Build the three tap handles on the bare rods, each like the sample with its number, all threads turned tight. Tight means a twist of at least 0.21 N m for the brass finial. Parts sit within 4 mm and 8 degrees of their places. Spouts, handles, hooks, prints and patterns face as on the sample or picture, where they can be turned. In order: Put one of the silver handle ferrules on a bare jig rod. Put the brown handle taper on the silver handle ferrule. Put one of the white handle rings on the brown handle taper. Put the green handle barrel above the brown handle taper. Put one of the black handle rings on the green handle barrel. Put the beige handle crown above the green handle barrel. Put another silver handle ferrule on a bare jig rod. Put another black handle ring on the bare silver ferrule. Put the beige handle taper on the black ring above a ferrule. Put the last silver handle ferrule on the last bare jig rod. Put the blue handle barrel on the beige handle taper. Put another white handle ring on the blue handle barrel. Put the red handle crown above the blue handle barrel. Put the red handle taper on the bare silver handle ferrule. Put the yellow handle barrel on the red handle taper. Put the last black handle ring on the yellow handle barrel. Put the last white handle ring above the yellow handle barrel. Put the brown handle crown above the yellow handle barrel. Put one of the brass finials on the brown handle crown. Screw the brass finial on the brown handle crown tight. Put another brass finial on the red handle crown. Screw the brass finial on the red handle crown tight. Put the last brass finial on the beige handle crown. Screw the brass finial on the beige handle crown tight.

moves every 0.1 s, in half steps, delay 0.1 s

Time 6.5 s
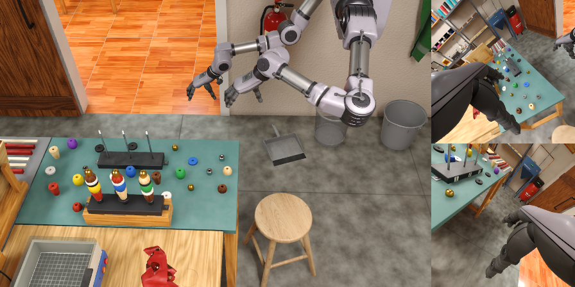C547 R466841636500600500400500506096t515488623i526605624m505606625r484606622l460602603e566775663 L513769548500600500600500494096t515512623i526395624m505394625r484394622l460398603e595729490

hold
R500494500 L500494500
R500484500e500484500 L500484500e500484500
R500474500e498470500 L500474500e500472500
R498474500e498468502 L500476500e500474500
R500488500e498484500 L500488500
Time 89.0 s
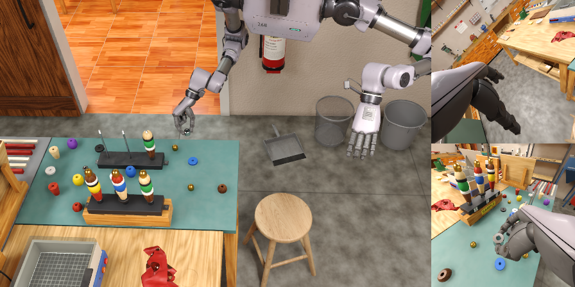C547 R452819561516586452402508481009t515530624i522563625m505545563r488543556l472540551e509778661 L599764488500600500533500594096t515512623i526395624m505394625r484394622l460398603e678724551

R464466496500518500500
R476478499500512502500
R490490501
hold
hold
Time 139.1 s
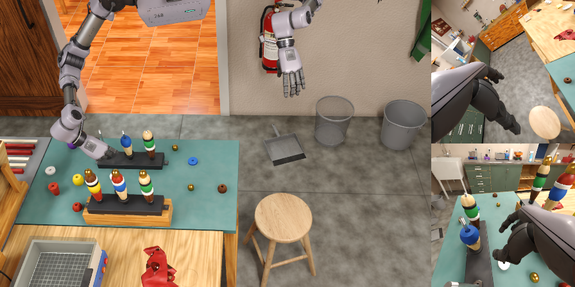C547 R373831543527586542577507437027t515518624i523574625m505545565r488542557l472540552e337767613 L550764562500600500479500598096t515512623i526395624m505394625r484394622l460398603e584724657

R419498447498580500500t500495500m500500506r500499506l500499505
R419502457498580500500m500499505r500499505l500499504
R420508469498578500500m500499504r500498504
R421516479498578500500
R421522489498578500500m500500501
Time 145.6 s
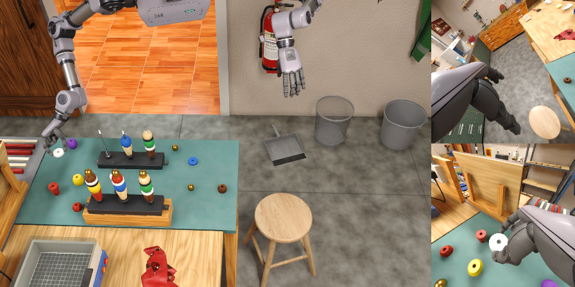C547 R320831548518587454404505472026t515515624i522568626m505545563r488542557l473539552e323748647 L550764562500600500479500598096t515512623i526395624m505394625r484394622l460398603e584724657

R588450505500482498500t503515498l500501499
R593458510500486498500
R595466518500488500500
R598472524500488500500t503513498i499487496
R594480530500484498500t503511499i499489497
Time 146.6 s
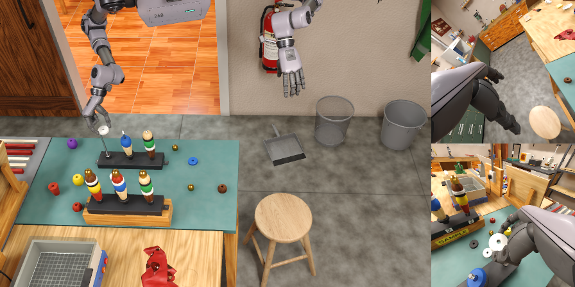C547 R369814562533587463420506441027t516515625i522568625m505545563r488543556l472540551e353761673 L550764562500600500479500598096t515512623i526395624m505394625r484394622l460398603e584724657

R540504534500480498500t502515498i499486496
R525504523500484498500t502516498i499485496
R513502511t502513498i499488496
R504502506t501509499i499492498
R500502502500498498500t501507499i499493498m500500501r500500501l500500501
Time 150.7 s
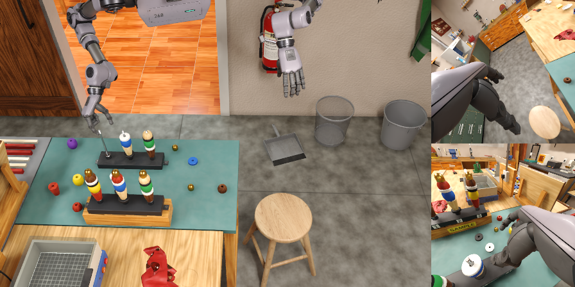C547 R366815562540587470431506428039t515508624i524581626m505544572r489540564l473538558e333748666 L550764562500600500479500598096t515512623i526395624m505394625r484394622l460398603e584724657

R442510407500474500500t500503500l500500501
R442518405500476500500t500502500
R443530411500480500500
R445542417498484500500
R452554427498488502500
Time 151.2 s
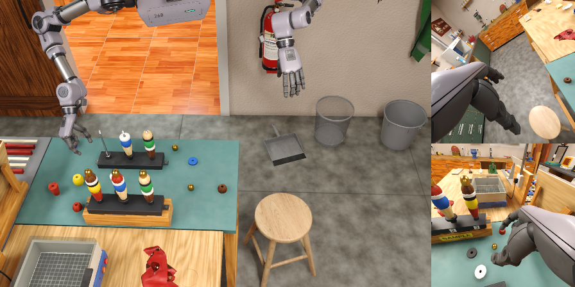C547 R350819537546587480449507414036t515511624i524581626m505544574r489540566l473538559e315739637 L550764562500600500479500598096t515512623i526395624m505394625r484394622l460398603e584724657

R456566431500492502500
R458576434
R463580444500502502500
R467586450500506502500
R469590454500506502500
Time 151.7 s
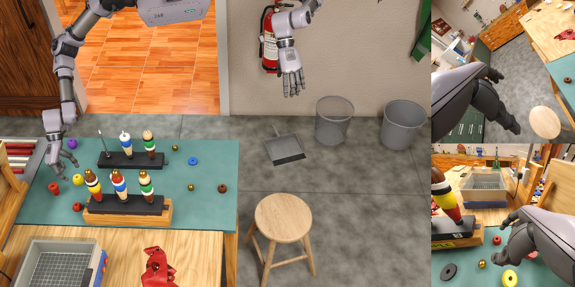C547 R337836519547587482454506412036t515511624i524581626m505544574r489540566l473538559e331762626 L550764562500600500479500598096t515512623i526395624m505394625r484394622l460398603e584724657

R474582463500506502500
R478570471500508502500
R487550481500506502500
R493532488500504500500
R496516494
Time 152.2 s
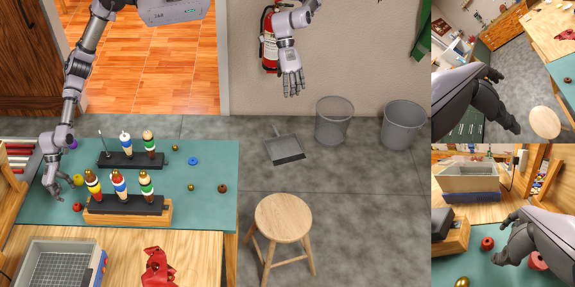C547 R330855509545586479449506414036t515511624i524581626m505544574r489540566l473538559e345772607 L550764562500600500479500598096t515512623i526395624m505394625r484394622l460398603e584724657

hold
hold
hold
hold
R515516491i500499500
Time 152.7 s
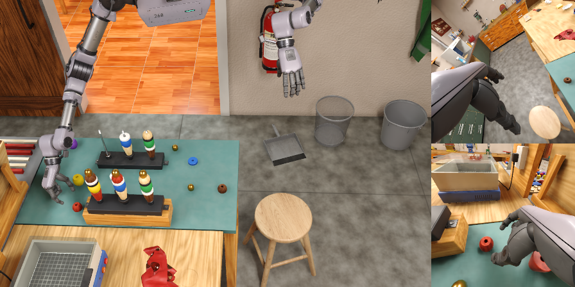C547 R330857509545586478448506415036t515511624i524581626m505544574r489540566l473538559e347772605 L550764562500600500479500598096t515512623i526395624m505394625r484394622l460398603e584724657

R531532482500500502500t500499500
R537542476t500504500i500495500m500500499l500500499
R529544480t500501500i500499500m500500501l500499500
R515534487i500499500
R508524496t500501500m500500501l500500501
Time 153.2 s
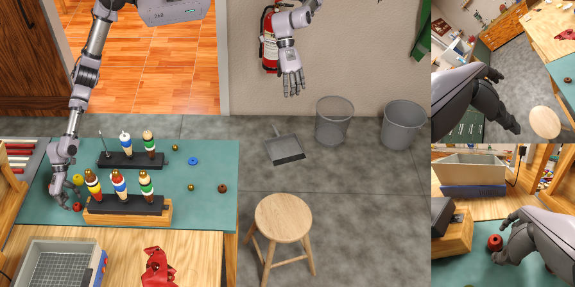C547 R336866505545587478448505415033t515513624i523578626m505544574r489540566l473538559e355773595 L550764562500600500479500598096t515512623i526395624m505394625r484394622l460398603e584724657

R502512498
hold
hold
hold
R500500500
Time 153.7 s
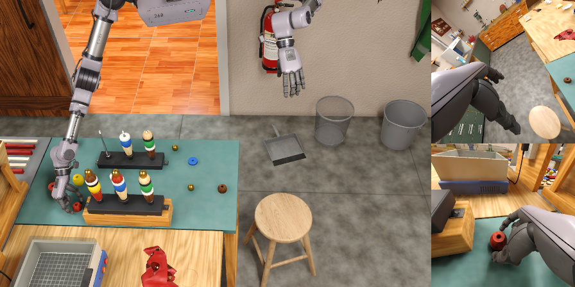C547 R337869504545587478448506415033t515514624i523579626m505544575r489540566l473538560e357772588 L550764562500600500479500598096t515512623i526395624m505394625r484394622l460398603e584724657

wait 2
Rt500503500i500496500
Rt500505500i500495500
Ri500495500
Rt500504500i500495500
Rt500504500i500495500
Rt500504500i500495500
Rt500504500i500498500
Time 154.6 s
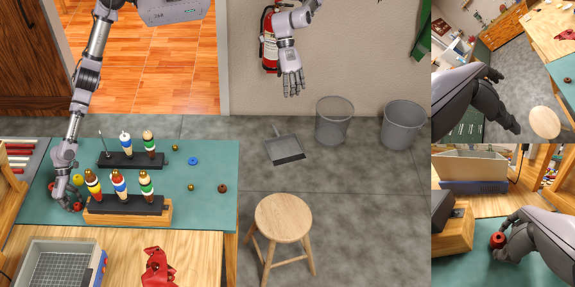C547 R337869504545587478448506415024t515519625i523572626m505544575r489540566l473538560e357772588 L550764562500600500479500598096t515512623i526395624m505394625r484394622l460398603e584724657

Rt500504499i500495499m500500499l500500499
Rt500510498i499490497m500500497r500501498l500500497
Rt501514497i499485496r500500497
R500488500m500500497
R500466502t503515497i499486496m500500497r500500497l500500498
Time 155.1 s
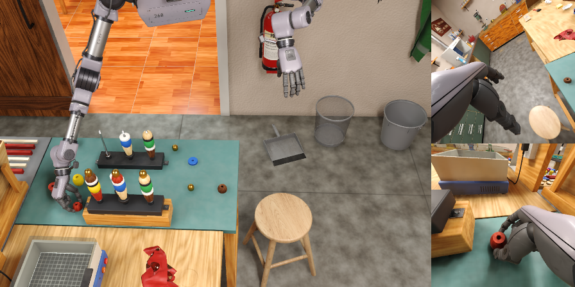C547 R337869504545587478448506415021t514521624i523570625m505544572r489540564l473538558e357772588 L550764562500600500479500598096t515512623i526395624m505394625r484394622l460398603e584724657

R499442514500502500500m500500497r500500497l500500498
R498420530500504500500m500500497l500500498
R497412550500508500500m500500497r500500497l500500498
R498414564500512498500
R500424572498516498500m500500497r500501497l500501498
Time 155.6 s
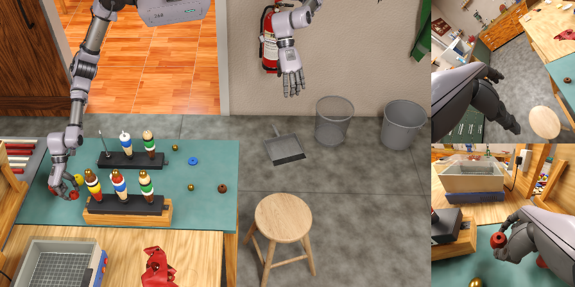C547 R337852510543587478445506417020t514521624i522570625m505544568r489540560l473538555e347774613 L550764562500600500479500598096t515512623i526395624m505394625r484394622l460398603e584724657

R501430578498522498500
R503434586500526498500m500500497r500501498l500501498
R503438590500528498500
R509442592498530498500
R515446591498530498500m500501499r500502499l500501499
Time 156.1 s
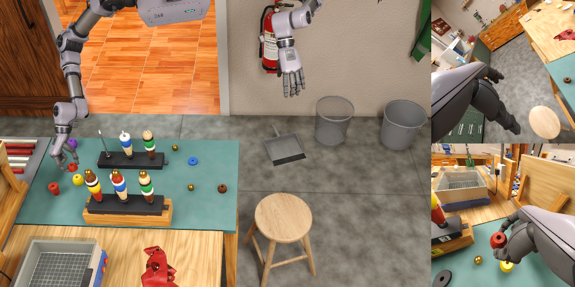C547 R337833531537587469429506430020t514521624i522570625m505544564r488541557l473539552e330759639 L550764562500600500479500598096t515512623i526395624m505394625r484394622l460398603e584724657

R523450591500530498500
R531456590500530498500
R544462594500530498500
R552468591500530500500
R555474589502528500500
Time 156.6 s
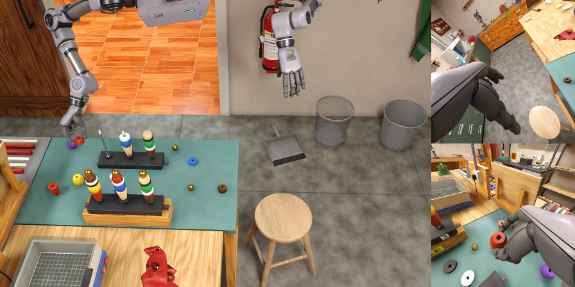C547 R344820556528586458412506453021t514521624i522570625m505545563r488543556l472540551e322743655 L550764562500600500479500598096t515512623i526395624m505394625r484394622l460398603e584724657

R561478585502526500500
R559482575500524500500
R556488563500520498500
R543492546500514498500
R526494529500510500500
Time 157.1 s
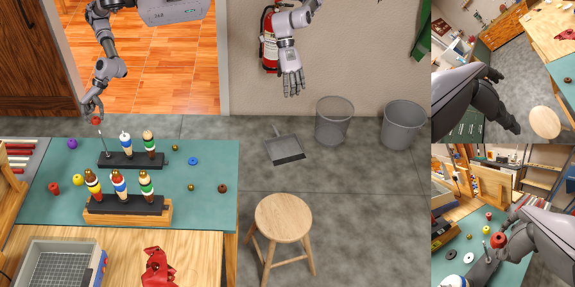C547 R359814577517586453403506475021t514521624i522570625m505545563r488543556l472540551e358755684 L550764562500600500479500598096t515512623i526395624m505394625r484394622l460398603e584724657

R515496515
hold
R500500502
hold
hold
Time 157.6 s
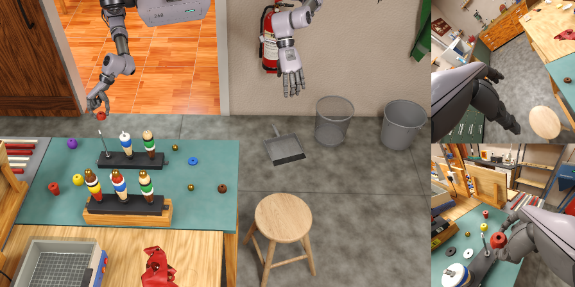C547 R362813581515587452402506480021t514521624i522570625m505545563r488543556l472540551e371755689 L550764562500600500479500598096t515512623i526395624m505394625r484394622l460398603e584724657

hold
B500501501
B496502510
B490504527
Rt504515497 B484505545
B481507556
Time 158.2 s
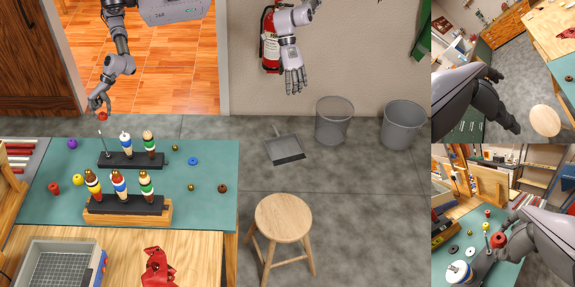C547 R365813580517586453403506476021t514521624i522570625m505545563r488543556l472540551e370755688 L553764568500600500475500597096t515512623i526395624m505394625r484394622l460398603e584724664

B480507559
B481507555
B485505542
B491503524
R500500498
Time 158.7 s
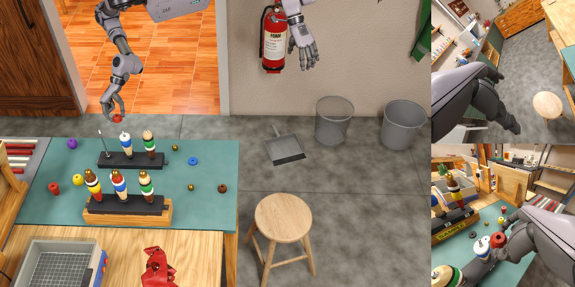C547 R381813576526587457410506457021t516521624i523570625m505545563r488543556l472540551e364755683 L567764602500600500457500590096t515512623i526395624m505394625r484394622l460398603e578724702

hold
hold
hold
hold
hold
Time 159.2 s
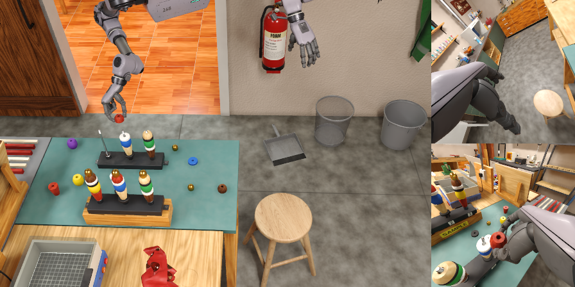C547 R382813576526587457410506456021t516521624i522570625m505545563r488543556l472540551e364755683 L568764604500600500455500589096t515512623i526395624m505394625r484394622l460398603e578724704

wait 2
R505502484
R512504467
R515504457
R516506459500500498500
R512508467
R507508480
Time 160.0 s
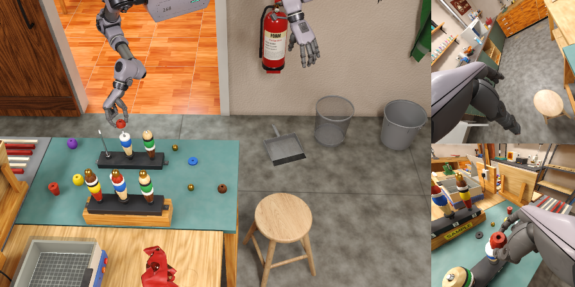C547 R385814568527586457410506456021t516521624i522570625m505545563r488543556l472540551e366763676 L568764604500600500455500589096t515512623i526395624m505394625r484394622l460398603e578724705

R503508490
R500508496
R500510500
R500512500
R500520500
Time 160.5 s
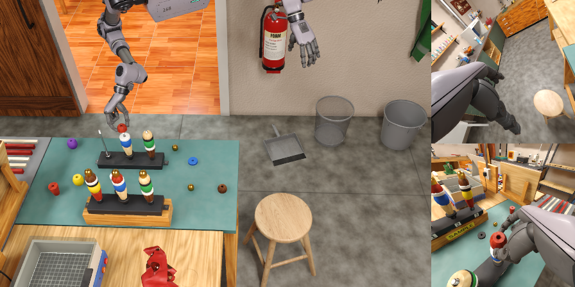C547 R386816565527586457410506456021t516521624i522570625m505545563r488543556l472540551e367766673 L568764604500600500455500589096t515512623i526395624m505394625r484394622l460398603e578724705

R500528500
R500532500
R500530500
R500524500t502515497i499486497
R500514500
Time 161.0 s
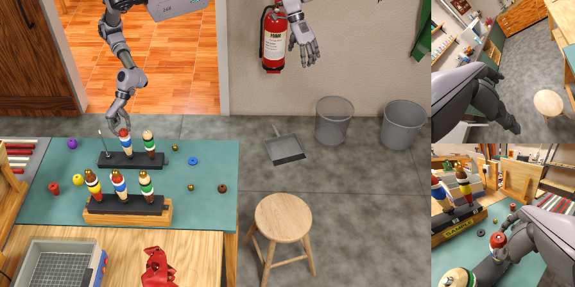C547 R386824565527586457410506456021t516521624i522570625m505545563r488543556l472540551e368767672 L568764604500600500455500589096t515512623i526395624m505394625r484394622l460398603e578724705

hold
hold
R500500500
hold
R498500504t501511498i499489497
R491494521t501504499i500496499
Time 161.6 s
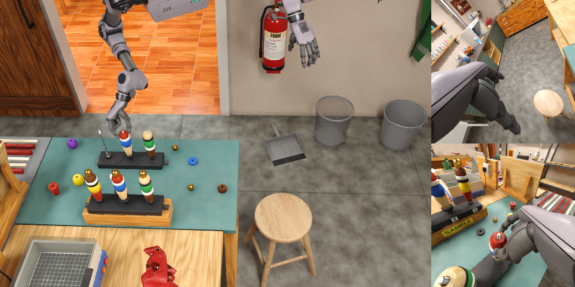C547 R386825565527586457410506456021t515521624i523570626m505545563r488543556l472540551e368767672 L568764604500600500455500589096t515512623i526395624m505394625r484394622l460398603e578724705

R480488537t500499500i500501500
R465492546500506500500
R450502543500514500500t499495501i500506501m500499502r500499502l500499502
R428514540500522500500t500493500i501507500m500499506r500498506l500499504
R414526531500530500500t500492500i501508500m500498507r500497506l501498505
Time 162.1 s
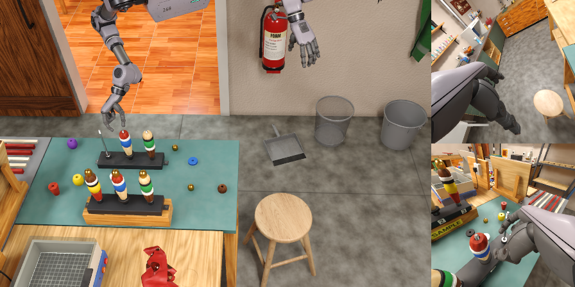C547 R376825575524586455407507463023t515520624i523572626m505544564r488543556l472539552e361759677 L568764604500600500455500589096t515512623i526395624m505394625r484394622l460398603e578724705

R407532514500530500500t500495500m500499507r500498507l500499505
R406536498500528500500m500500506r500499505l500499504
R406538478500524502500l500500503
R414540461500520502500r500500502
R421538447500516502500
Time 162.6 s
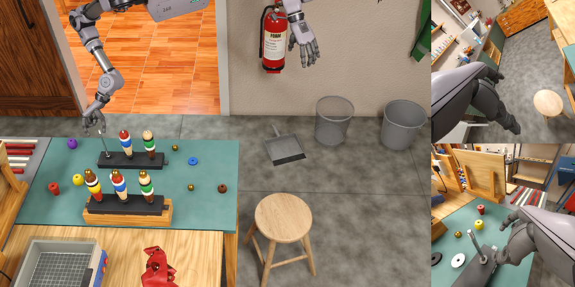C547 R351834574513586451401507486032t515514624i523579626m505543574r489540565l473538559e341751666 L568764604500600500455500589096t515512623i526395624m505394625r484394622l460398603e578724705

R424538440502512500500
R428536434502508500500
R430534432500506502500
R432530428500504502500
R433526426
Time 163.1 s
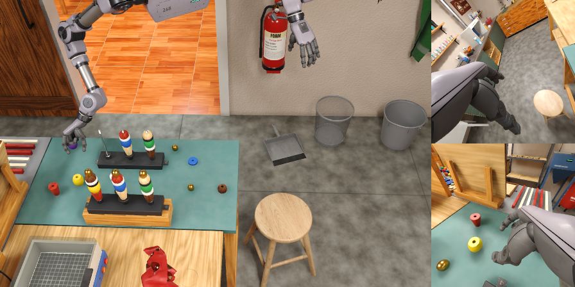C547 R331844557508586450400506495032t515514624i523579626m505543574r489540566l473538559e334753646 L568764604500600500455500589096t515512623i526395624m505394625r484394622l460398603e578724705

R435520424
R440518427
R448514435
R457508444500498502500
R472504462
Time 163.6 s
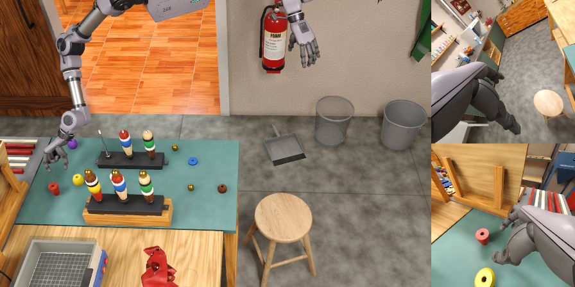C547 R315849537508586450400506495032t515514624i523579626m505543574r489540566l473538559e335758629 L568764604500600500455500589096t515512623i526395624m505394625r484394622l460398603e578724705

R483502477500498500500
R493502490
hold
hold
R502500500
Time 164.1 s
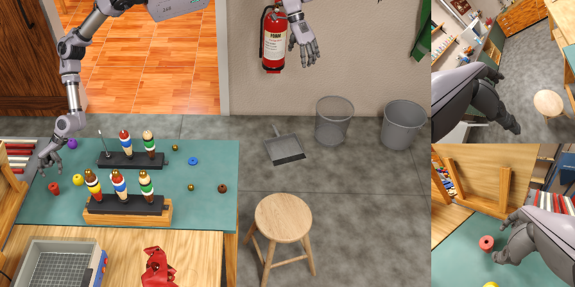C547 R311850533509586450400506494032t515514624i523579626m505543574r489540566l473538559e336760624 L568764604500600500455500589096t515512623i526395624m505394625r484394622l460398603e578724705

hold
hold
R501516482
R502532466
R506542462
R502542468500500502500
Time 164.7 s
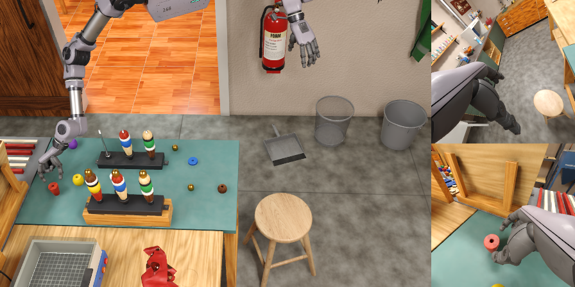C547 R312854528509586450400506493032t515514624i523579626m505543574r489540566l473538559e341765621 L568764604500600500455500589096t515512623i526395624m505394625r484394622l460398603e577724705

R501536480
R501524490
R500512498
hold
hold
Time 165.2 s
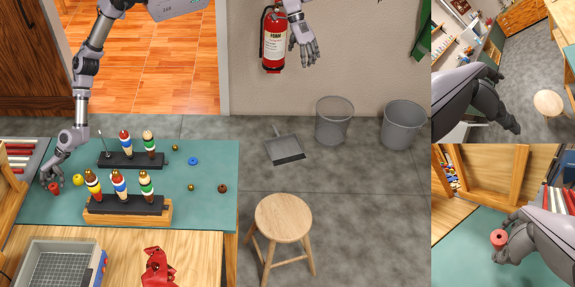C547 R312861524508586450400506493032t515514624i523579626m505543574r489540566l473538559e351772613 L568764604500600500455500589096t515512623i526395624m505394625r484394622l460398603e577724705

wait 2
Rt500504500i500496500
Rt500505500i500495500
Rt500505500i500495500
Rt500504500i500495500
Rt500504500i500495500
Rt500504500i500495500
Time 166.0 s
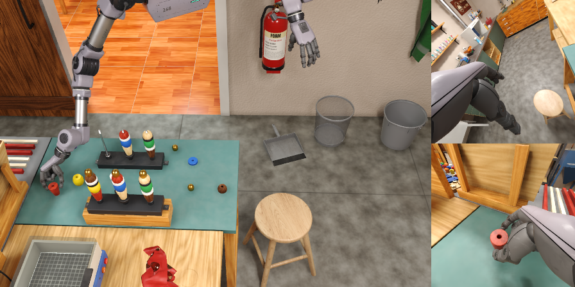C547 R312861524508586450400506493024t515519624i523573626m505543574r489540566l473538559e351772613 L568764604500600500455500589096t515512623i526395624m505394625r484394622l460398603e578724705

Rt500504500i500494500
Rt500503499i499496499
Rt501509498i500491497m500500498r500500498l500500498
Rt501514497i499486496m500500497r500500497
R500488500t502515497m500500497l500500497
